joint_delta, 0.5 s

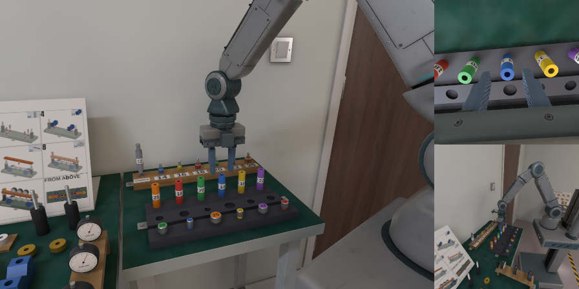R joints -3 31 9 113 -7 37 35, 517 85 84, 0 0 -100, -30 -95 0, 41. Torso joints 518. Base. Camera 12 471 392, 76 -55 -35, -59 -81 1

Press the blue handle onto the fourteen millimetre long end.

R493537491507493455505500 B500500500
